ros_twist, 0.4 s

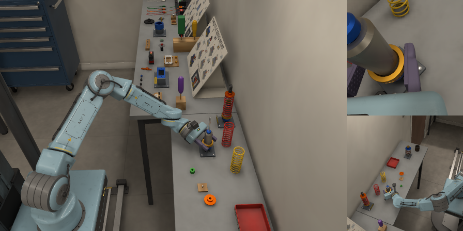R 602 253 51, 72 -61 -34, -65 -76 0, 55. Camera 461 -515 918, 1 74 -67, 100 -2 -1

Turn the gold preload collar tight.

twist: {linear: {x: -0.006, y: -0.046, z: 0.000}, angular: {x: 0.00, y: 0.00, z: 0.00}}
gripper: {position: 0.054}
